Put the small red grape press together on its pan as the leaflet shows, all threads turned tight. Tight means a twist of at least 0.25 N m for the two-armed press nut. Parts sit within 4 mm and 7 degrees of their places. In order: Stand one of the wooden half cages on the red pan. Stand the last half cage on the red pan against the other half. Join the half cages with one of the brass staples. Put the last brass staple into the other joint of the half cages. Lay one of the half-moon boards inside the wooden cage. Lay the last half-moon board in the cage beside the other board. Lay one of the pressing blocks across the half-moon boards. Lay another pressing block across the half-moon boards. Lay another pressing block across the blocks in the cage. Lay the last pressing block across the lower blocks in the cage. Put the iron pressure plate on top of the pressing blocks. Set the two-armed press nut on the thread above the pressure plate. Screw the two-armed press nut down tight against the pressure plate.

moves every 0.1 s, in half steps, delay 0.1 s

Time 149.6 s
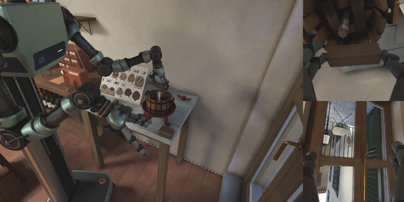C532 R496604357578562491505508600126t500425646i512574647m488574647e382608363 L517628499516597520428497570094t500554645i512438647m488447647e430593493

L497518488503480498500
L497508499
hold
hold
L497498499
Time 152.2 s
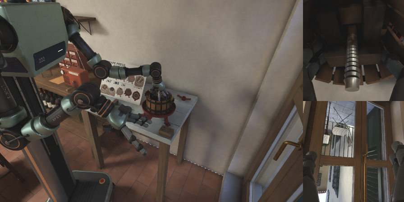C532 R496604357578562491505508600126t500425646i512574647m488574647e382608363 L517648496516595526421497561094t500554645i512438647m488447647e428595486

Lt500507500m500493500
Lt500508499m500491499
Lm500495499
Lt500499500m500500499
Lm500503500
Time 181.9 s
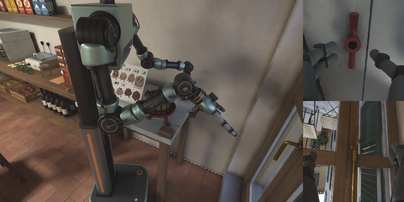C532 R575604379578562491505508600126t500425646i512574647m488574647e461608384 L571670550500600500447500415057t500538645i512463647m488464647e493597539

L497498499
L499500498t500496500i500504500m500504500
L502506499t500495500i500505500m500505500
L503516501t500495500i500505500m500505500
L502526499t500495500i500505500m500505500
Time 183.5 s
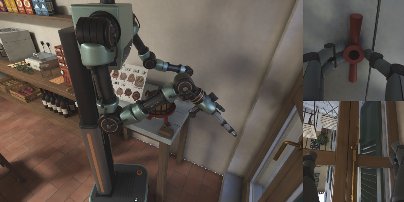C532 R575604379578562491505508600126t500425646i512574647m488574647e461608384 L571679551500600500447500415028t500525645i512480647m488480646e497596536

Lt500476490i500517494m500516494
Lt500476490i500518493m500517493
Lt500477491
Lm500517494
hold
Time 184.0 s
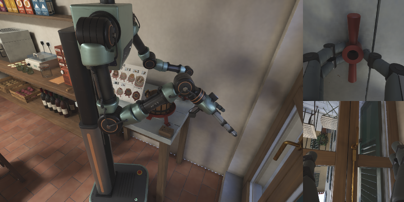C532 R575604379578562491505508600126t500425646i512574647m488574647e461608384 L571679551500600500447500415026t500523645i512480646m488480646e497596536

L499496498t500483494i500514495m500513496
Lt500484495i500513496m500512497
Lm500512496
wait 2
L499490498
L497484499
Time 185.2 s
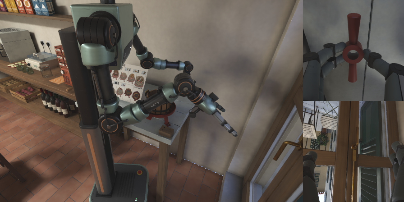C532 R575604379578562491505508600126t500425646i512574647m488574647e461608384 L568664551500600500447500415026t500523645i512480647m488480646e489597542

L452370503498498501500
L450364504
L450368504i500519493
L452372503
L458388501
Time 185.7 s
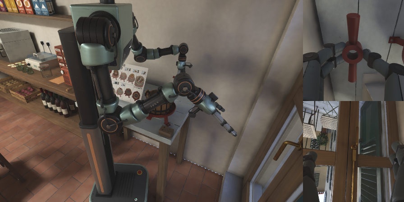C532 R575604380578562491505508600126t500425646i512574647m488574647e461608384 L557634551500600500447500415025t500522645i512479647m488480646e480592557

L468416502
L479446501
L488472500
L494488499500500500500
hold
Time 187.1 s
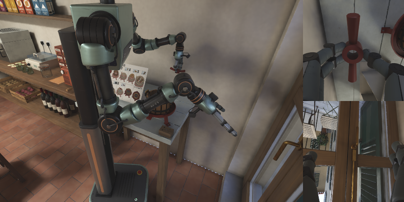C532 R575604380578562491505508600126t500425646i512574647m488574647e461608384 L551619552500600500447500415025t500522645i512479647m488480646e477580571

B482468500
B477459500
L490490488 B473451500
B471447500
B469444500
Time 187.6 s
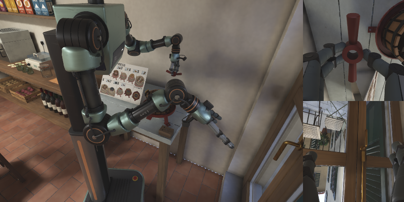C532 R562604359578562491505508600126t500425646i512574647m488574647e447608361 L539618531500600500447500415025t500522645i512479647m488480646e462580548

B468442500
B469444500
B471448500
B473452499
B478461499
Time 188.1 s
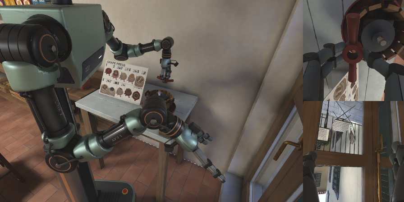C532 R547604334578562491505508600126t500425646i512574647m488574647e433608338 L523619506500600500447500415025t500522645i512479647m488480646e448580525

B483469500
B489480500
B495490500
hold
hold
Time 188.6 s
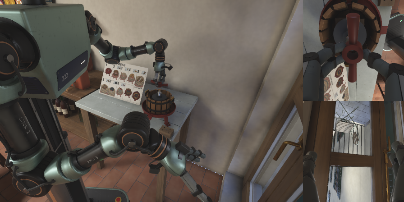C532 R537604318578562491505507600126t500425646i512574647m488574647e424608324 L514618490500600500447500415025t500522645i512479647m488480646e439580510

hold
hold
hold
L493492493
hold
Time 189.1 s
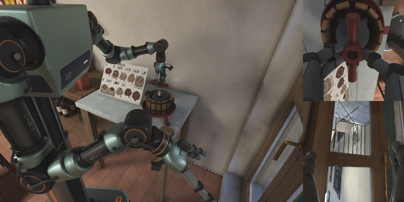C532 R538604320578562491505508600126t500425646i512574647m488574647e424608324 L514619492500600500447500415025t500522645i512479647m488480646e439580511

hold
hold
L504522507500494500500
L507540510500490500500
L502530506500492500500
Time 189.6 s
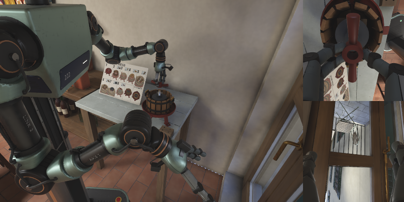C532 R538604320578562491505508600126t500425646i512574647m488574647e424608324 L515622493500600500450500414025t500522645i512479647m488480646e439582509

L498506501
hold
hold
L497498495503500498500
L495498492504500495500
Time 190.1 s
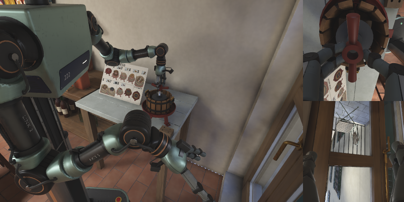C532 R538604320578562491505508600126t500425646i512574647m488574647e424608324 L515625493500600500452500413025t500522645i512479647m488480646e439583508

L493500493
L493500497502500499500
R496498498 L496502498
L499502498t500478491m500518493
L499506498
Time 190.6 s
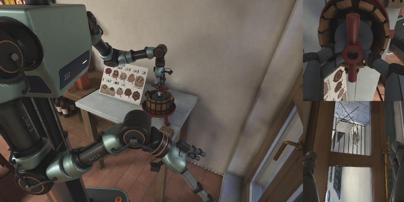C532 R538604320578562491505508600126t500425646i512574647m488574647e424608324 L515627493502600502451502413025t500522645i512479647m488480646e438584508

L499508498
L496508498
L496504498502502499500
L496500498502514499500
L497498499500528500500
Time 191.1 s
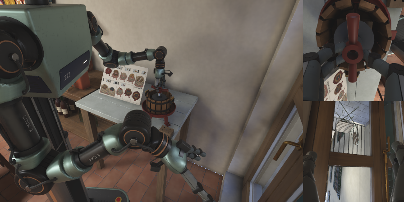C532 R538604320578562491505508600126t500425646i512574647m488574647e424608324 L515629493502600502450503413025t500522645i512479647m488480646e437585507

L497498499500544500500
L497498499500554500500
L499498498500554500500
L499498498500544500500
L498496497502524499500
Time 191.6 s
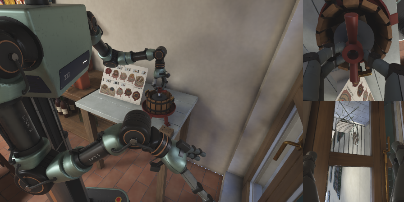C532 R538604320578562491505508600126t500425646i512574647m488574647e424608324 L515629493502600501420502441025t500522645i512479647m488481646e437585507

hold
L498496497500502500500
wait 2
L498498497t500484494i500513495m500513495
Lt500494499i500505499m500504499
Lt500501500i500499500m500499500
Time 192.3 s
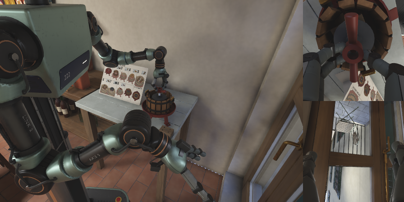C532 R538604320578562491505508600126t500425646i512574647m488574647e424608324 L515629493502600501415503447026t500523645i512479647m488481646e437585507

Lt500502500i500498500m500498500
Lt500503500i500497500m500497500
Lt500504500i500496500m500497500
L497498499t500513500i500488500m500486500
Lt500519500i500483500m500479500
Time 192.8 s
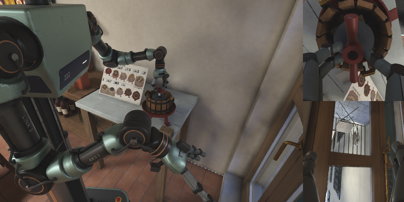C532 R538604319578562491505508600126t500425646i512574647m488574647e424608324 L515629493502600501415503447035t500527645i512474647m488476647e437585507

Lt500524500i500480500m500476500
Lt500526500i500474500m500476500
Lt500527500i500473500m500472500
Lt500521500i500474499m500475499
Lt500512500m500484499
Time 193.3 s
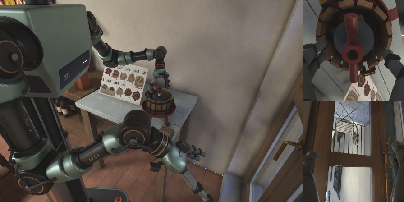C532 R538604319578562491505508600126t500425646i512574647m488574647e424608324 L515629493502600501415503447110t500565646i512439648m488438648e437585507

Li500491499m500492499
Lt500503500
Lt500503499
L498496501
L513492525501500497500
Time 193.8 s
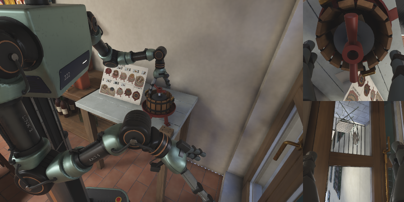C532 R538604319578562491505508600126t500425646i512574647m488574647e424608324 L515629493502600501415503447126t500575646i512426647m488426646e437584507

L529486553504500495500
L526486566504500495500
L516490566503500493500
L528494565503500493500
L552494559503500493500
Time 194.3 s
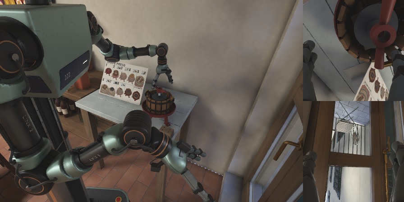C532 R538604320578562491505508600126t500425646i512574647m488574647e424608324 L521627508506600504416507447126t500576645i512426647m488426646e438578513

L577496531504500495500t500498501
L588498496
L577500453t500497501
L556498424t500497501
L515498409
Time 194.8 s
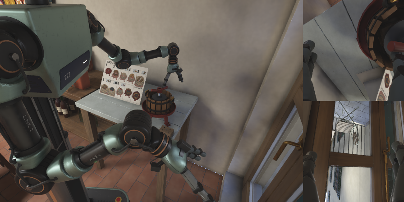C532 R538605320578562491505508600126t500425646i512574647m488574647e424608324 L542627506508600505416510447126t500575646i512426647m488426646e458585497

L476496408
L439498432
L416500459
L407502500t500502499
L417502537t500503499
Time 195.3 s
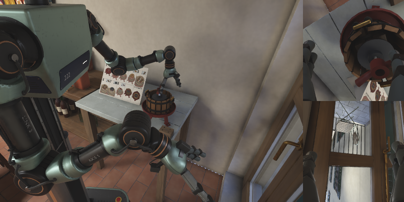C532 R537604319578562491505508600126t500425646i512574647m488574647e424608324 L528628492509599506416511447126t500572646i512426647m488426646e446590498

L442500568
L474500586t500503499
L516500587
L550500575
L579498542t500499501
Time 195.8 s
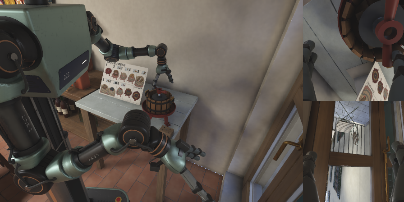C532 R537604320578562491505508600126t500425646i512574647m488574647e424608324 L523628510509599505416510447126t500577644i512426647m488426646e438578513

L588500503t500498501
L581498460
L559498429t500497501
L522496412t500497501
L482498409
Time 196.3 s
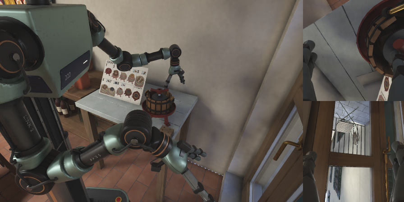C532 R538604320578562491505508600126t500425646i512574647m488574647e424608324 L542629505508600505416510447126t500575646i512426647m488426646e458585497

L445498426
L420500454t500501500
L409500495
L412502530t500503499
L439502563
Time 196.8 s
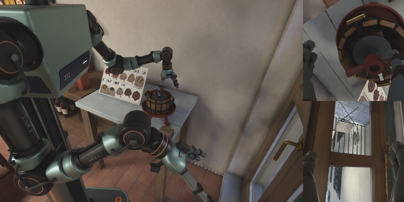C532 R538604319578562491505508600126t500425646i512574647m488574647e424608324 L524629494509599506416511447126t500573646i512426647m488426646e442588502

L466502584
L510500589t500502499
L545498578
L574498545
L586500509t500498500
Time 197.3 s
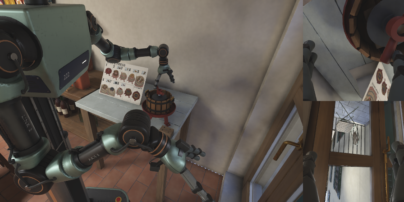C532 R538604320578562491505508600126t500425646i512574647m488574647e424608324 L528630514509600505416510447126t500578644i512426647m488426646e444580509

L581498467t500497501
L563498436
L528498415t500498501
L491498406
L450498423
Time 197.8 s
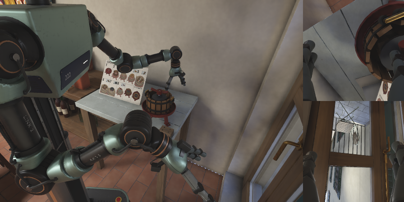C532 R538604319578562491505508600126t500425646i512574647m488574647e424608324 L542630501509599505416510447126t500574646i512426647m488426646e459587494

L423498447
L410500486
L411502524
L434502559t500502499
L462500582
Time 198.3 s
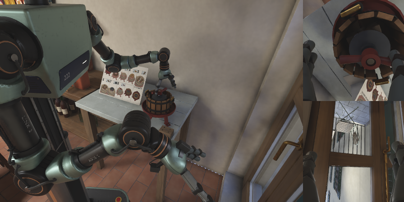C532 R538604319578562491505508600126t500425646i512574647m488574647e424608324 L523631495509599506416511447126t500574646i512426647m488426646e442590500

L504500588t500502500
L540500581t500501500
L572498553
L587498517t500498501
L583498473
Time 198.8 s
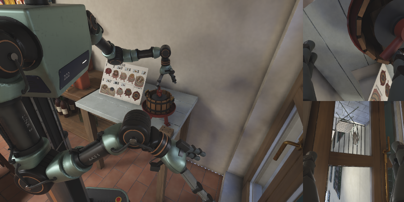C532 R538604320578562491505508600126t500425646i512574647m488574647e424608324 L530631514509600505416510447126t500578645i512426647m488426646e443581509

L568498439t500497501
L534498416t500497501
L497498407
L457498418
L428500440
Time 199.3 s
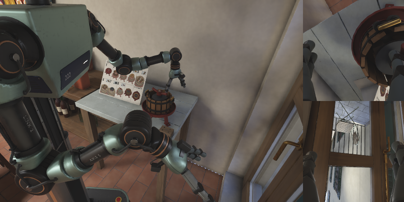C532 R538604319578562491505508600126t500425646i512574647m488574647e424608324 L541632496509599505416510447126t500573646i512426647m488426646e458589492

L412500481
L409502518t500502499
L428500544
L453500556t500503499
L478500555
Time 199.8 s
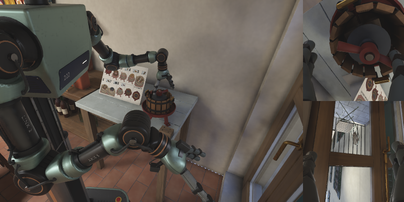C532 R537604319578562491505508600126t500425646i512574647m488574647e424608324 L521632497509599506416511447126t500574646i512426647m488426646e439588503

L494500547
L503498534
L506498527
L506496520t500499500
L505496516t500497501
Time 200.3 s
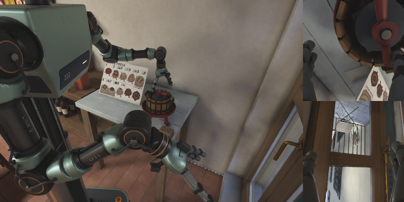C532 R538604319578562491505508600126t500425646i512574647m488574647e424608324 L520633507509599505416510447126t500578644i512426647m488426646e436579512

hold
Lt500494502
Lt500493503
Lt500492503
Lt500492504
L496498493t500491504
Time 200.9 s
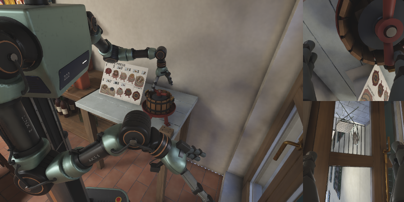C532 R538604319578562491505508600126t500425646i512574647m488574647e424608324 L521633508509599505416510446126t500579643i512426647m488426646e436579512

L490498485t500490504
L490490480
L493478478t500494502
L494458483t500498501
L495440489t500504499
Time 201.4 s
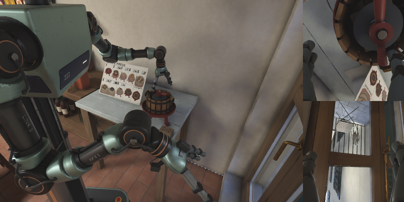C532 R538604320578562491505508600126t500425646i512574647m488574647e424608324 L519631505509599505416510447126t500570647i512426647m488426646e435579513

L495430496t500506498
L496426498
L497434499
L497446499
L497468499
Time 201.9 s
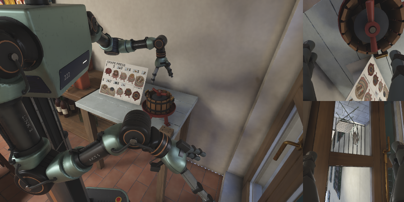C532 R538604320578562491505508600126t500425646i512574647m488574647e424608324 L519614504509599506416511447126t500575646i512426647m488426646e437568520

hold
L498496497
hold
hold
hold
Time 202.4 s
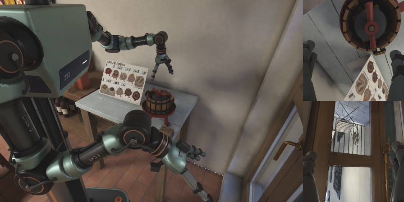C532 R538604319578562491505508600126t500425646i512574647m488574647e424608324 L519610504509599505416510447126t500575646i512426647m488426646e438566521

hold
L496498498
hold
hold
hold
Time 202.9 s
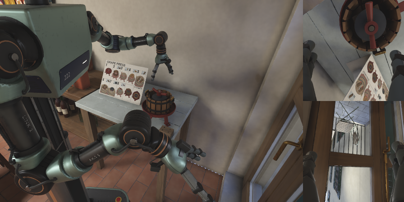C532 R538604319578562491505508600126t500425646i512574647m488574647e424608324 L519610504509599505416510447126t500575646i512426647m488426646e438566521

hold
hold
hold
hold
hold
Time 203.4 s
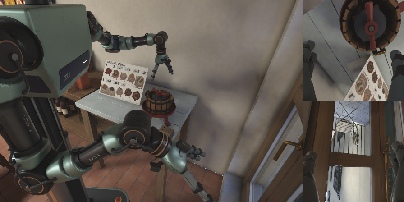C532 R538604319578562491505508600126t500425646i512574647m488574647e424608324 L519610504509599505416510447126t500575646i512426647m488426646e438566521

done
